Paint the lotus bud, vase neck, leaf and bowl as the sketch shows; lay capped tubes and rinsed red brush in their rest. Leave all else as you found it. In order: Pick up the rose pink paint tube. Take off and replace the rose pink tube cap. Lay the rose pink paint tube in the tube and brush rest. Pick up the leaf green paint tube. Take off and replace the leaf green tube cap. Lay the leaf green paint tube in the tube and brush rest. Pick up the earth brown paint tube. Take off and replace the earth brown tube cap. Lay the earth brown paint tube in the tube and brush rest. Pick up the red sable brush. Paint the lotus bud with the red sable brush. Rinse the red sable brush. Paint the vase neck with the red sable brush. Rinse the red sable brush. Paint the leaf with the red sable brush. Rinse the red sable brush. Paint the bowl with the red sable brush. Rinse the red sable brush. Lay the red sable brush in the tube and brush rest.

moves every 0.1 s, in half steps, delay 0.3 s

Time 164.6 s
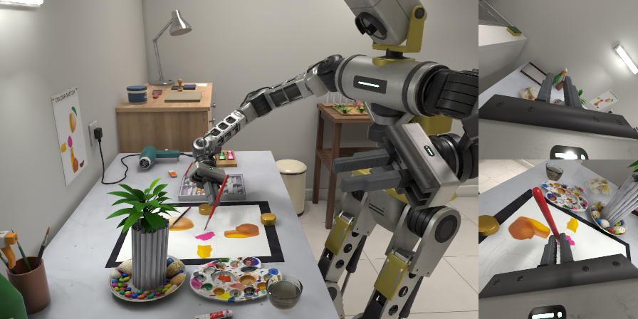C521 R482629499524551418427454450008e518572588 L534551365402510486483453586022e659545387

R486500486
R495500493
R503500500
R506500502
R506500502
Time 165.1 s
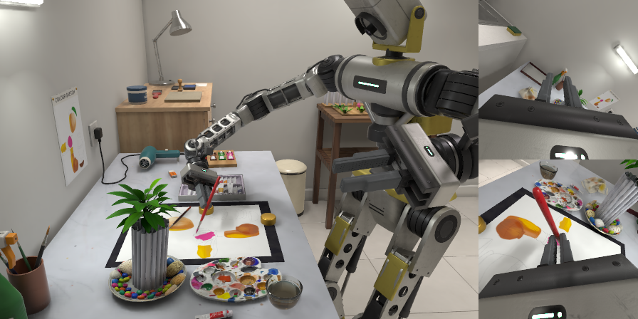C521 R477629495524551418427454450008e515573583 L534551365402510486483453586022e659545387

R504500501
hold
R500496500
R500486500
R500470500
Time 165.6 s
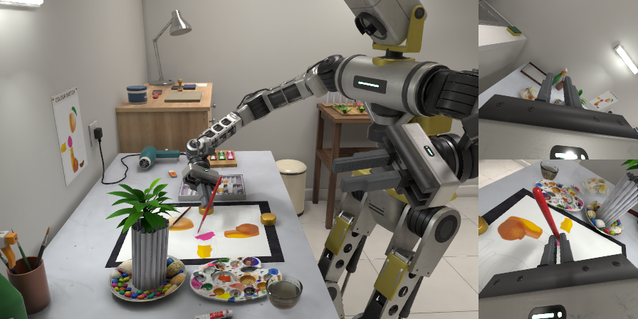C521 R478629495524551418427454450008e516573584 L534551365402510486483453586022e659545387

R500460500
R500472500
hold
hold
hold
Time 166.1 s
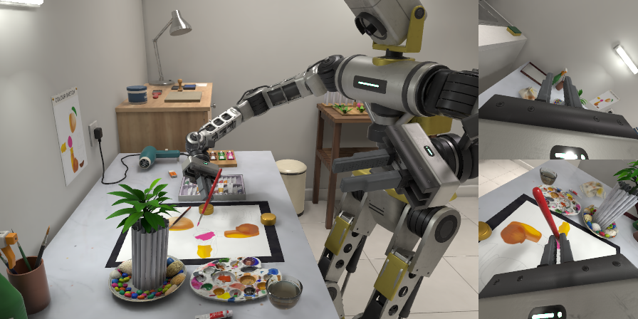C521 R478622496524551418427454450008e515570586 L534551365401510486483453586022e659545387

R513488485
R528476464500498500500e493486499
R546474436
R561476415500496500500
R570480407499496502500
R571486406499496502500
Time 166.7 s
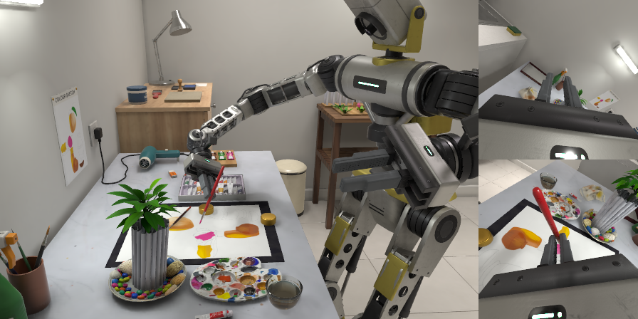C521 R482618490525551418427454449008e514568586 L534551365402510486483453586022e659545387

R569494406500496500500
R563502412500496500500
R546514436
R528522464500498500500
R512514486
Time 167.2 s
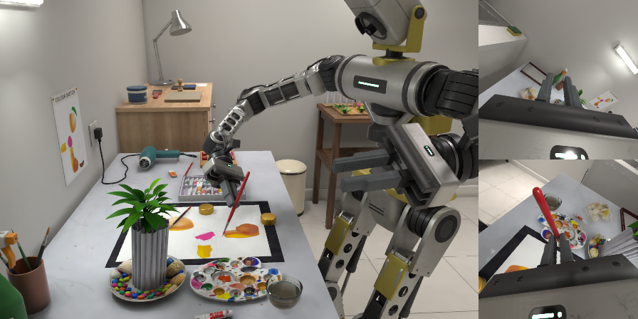C521 R501615464528551419430453446008e509569573 L534551365402510486483453586022e659545387

R503506497
hold
hold
R500524503
R500546503
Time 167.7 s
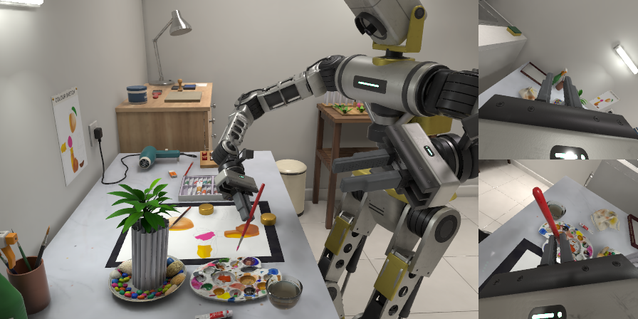C521 R507618457529551419430453446008e509571569 L534551365402510486483453586022e659545387

R500548500
R498536499
R498518499
R498506499
hold
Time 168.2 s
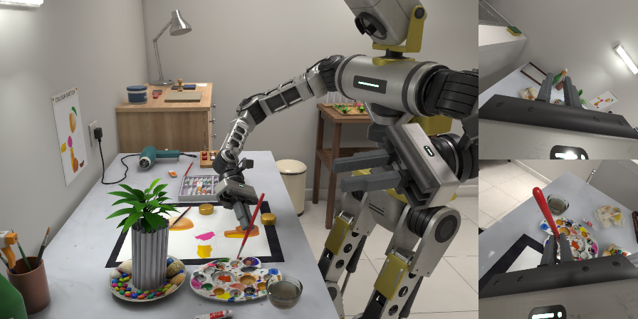C521 R506627457529551419430453446008e511577567 L534551365402510486483453586022e659545387

R503500500
R504500501
R502500504
hold
R497498500
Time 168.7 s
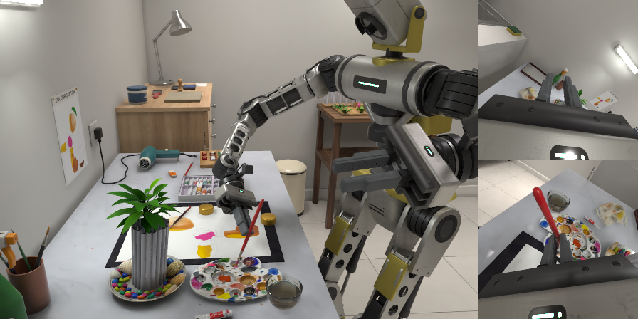C521 R507628457529551419430453446008e511577567 L534551365402510486483453586022e659545387

hold
R498496499
R501480498
R500462500
R489458509
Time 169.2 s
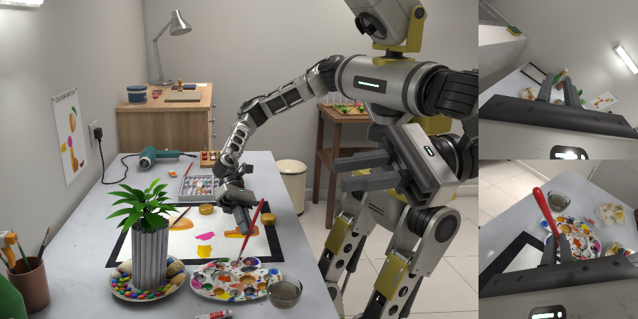C521 R506628457529551419430453446008e511577567 L534551365402510486483453586022e659545387

R478464523499502502500
R456470546
R434476570497502500500
R422486583498504499500
R422494586500504500500
